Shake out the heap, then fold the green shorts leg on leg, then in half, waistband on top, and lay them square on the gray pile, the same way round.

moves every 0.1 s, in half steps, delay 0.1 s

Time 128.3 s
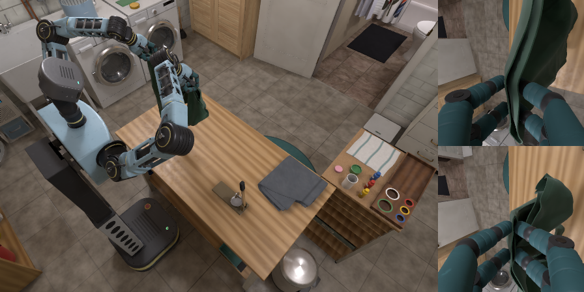C555 R472689465539584538441554440000t519495632i519510633m481509632r481493631e465660370 L421690515538584539441555440000t520503632i519488632m481492632r481508632e326657506

R473502475494500507500 L473502475493500508500
R471502469491500509500 L469502470491500509500e493496494
R466504463490500511500 L466504463488500512500e491494495
R461506458486500513500 L461504458488500512500e491496495
R454506453485500516500 L455506454485500516500e489498496
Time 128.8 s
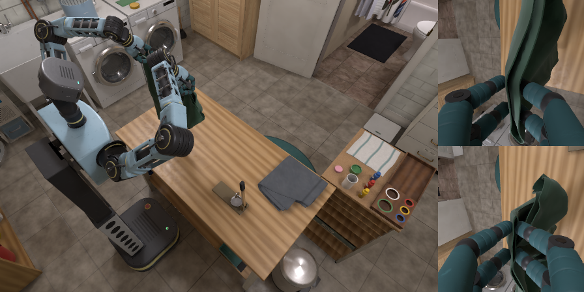C555 R466690459534588534438548437000t519495632i519511633m481509632r481493631e465660368 L415691509533588534438547437000t520503632i519488632m481493632r481508632e323657505

R449508451483500516500 L451508450485500516500
R447508447483500516500 L447508447483500516500
R447508445481500517500e498498486 L447508445481500517500
R447510445481500517500e498498486 L447510445481500517500
R447510445482498519500e497498488 L447510445482500519500
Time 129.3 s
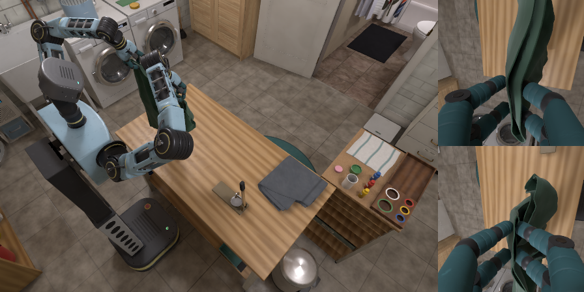C555 R457692450525594525434535434000t519495632i519511633m481509632r481493631e464660366 L406692500525594525434535433000t520503632i519488632m481493632r481508632e320657505

R447510445482498519500e500500489 L447510445482500519500
R447510445482500519500e500502489 L447510447480500520500
R447512445480500518500e500502491 L447512447480500520500
R447512447479500521500e501504493 L447512447480500520500
R447512447479500521500e502504495 L447512447480500520500
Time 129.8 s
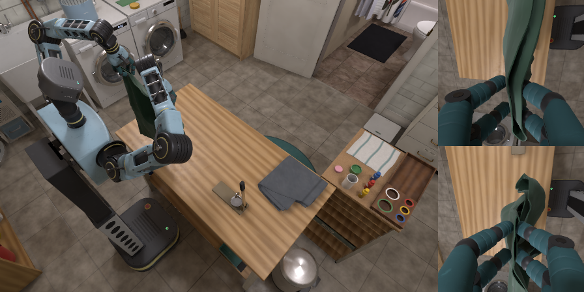C555 R445695438512599512431517430000t519495632i519511633m481509632r481493631e464660362 L395695488511599512431516430000t520503632i519488632m481493632r481508632e317658505

R447512447479500521500e503504492 L447512447479500521500
R447512445479500521500e503504492 L447512445479500521500
R447514445479500521500e503506492 L447514445479500521500
R447514447480500520500e503508492 L447514447479500521500
R447514447480500520500e503508492 L449516446480500518500
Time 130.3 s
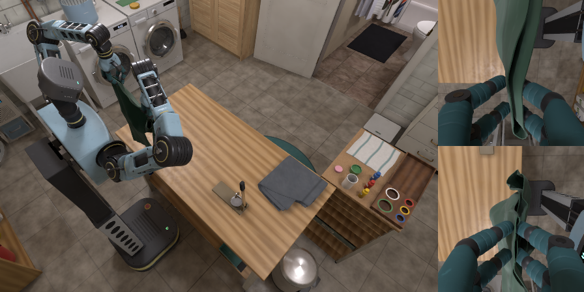C555 R435698429499600499430499429000t519496631i519511633m481509632r481493631e464661360 L385698478499600500430499429000t520503632i519488632m481493632r481508632e315658505

R451514450480498520500e506508493 L451514450480500518500
R454512453481500517500e504506494 L454514453481500517500
R459512459483500516500e505506496 L459512459483500516500
R464510464486500513500 L464510464487500515500
R471508469488500512500i500459471 L471508469488500512500
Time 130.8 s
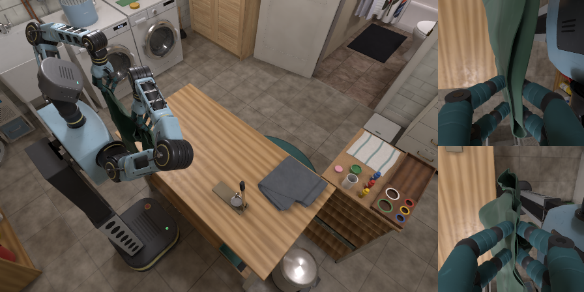C555 R425701418486598486431480430000t519496631i519511633m481509632r481494631e465663358 L375701468486598486431480430000t520503632i519488632m481493632r481508632e313660506

R475508474490500511500 L475506474489500509500
R480506480491500509500 L480506480493500508500
R484504485 L484504485494500505500
hold
R493500494499500503500
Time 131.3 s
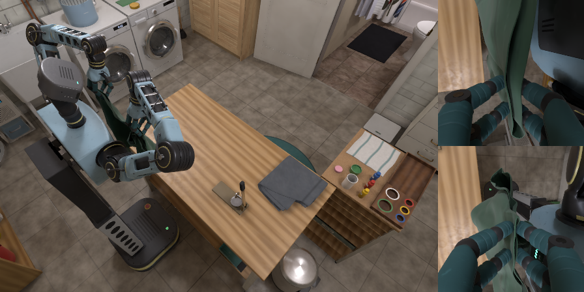C555 R421702414481596480432472432000t519496631i519511633m481509632r481494631e466664358 L370702463481596481432473432000t520503632i519488632m481493632r481508632e313661507

hold
hold
hold
R499498498
R499500498 L497502497
R498508496e497506499 L497508497e500506496
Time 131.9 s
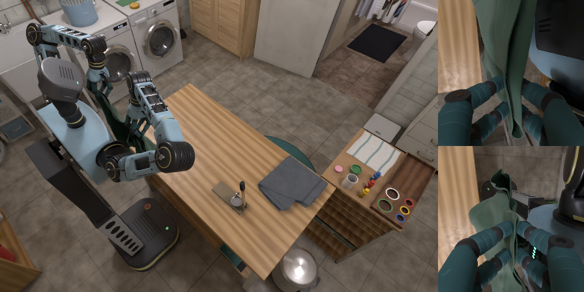C555 R420703413479596480433471432000t519496631i519511633m481509632r481494631e466664358 L370703463480596479433471432000t520503632i519488632m481493632r481508632e313661507

R498520496e497518499 L497520497e500516496
R497532497e498532501 L499532498e500532496
R497544499e499544503 L499544498e502544499
R497556499e501552502 L499556498e503554501
R499564498e503558501 L497564499e502558504
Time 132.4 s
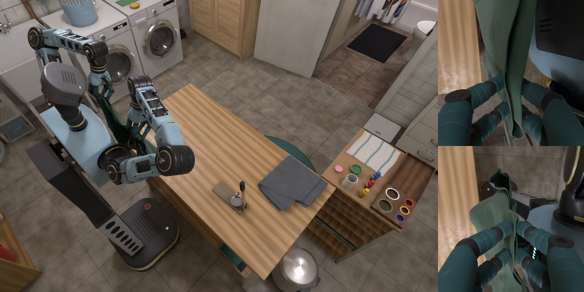C555 R420708413480596480433471432000t519496631i519511633m481509632r481494631e466668357 L370708463480596479433471432000t520503632i519488632m481493632r481508632e312665506

R499562498e503558501 L497562499e501556502
R499556498e501556502 L497556499e501554502
R499552498e501554502 L497552497e503554501
R497550497e499552503 L497550497e502552499
R497552497e501552502 L497552497e502552499
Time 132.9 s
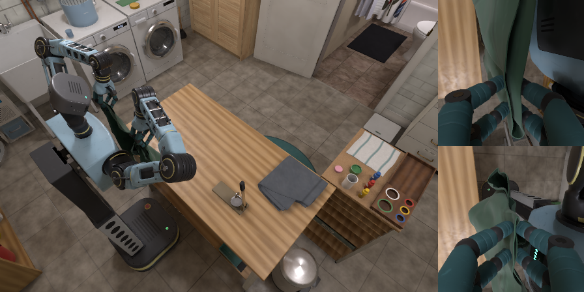C555 R420722413480596480433471432000t519496631i519511633m481509632r481494631e466682357 L370722463480596480433472432000t520503632i519488632m481493632r481508632e312679507

R497550499e499552503 L499552498e502552499
R499550498e498552501 L499550498e502552499
R499552498e498554501 L499552498e503554501
R499552498e500554500 L497550499e502554499
R498554496e501554502 L497554499e501554502
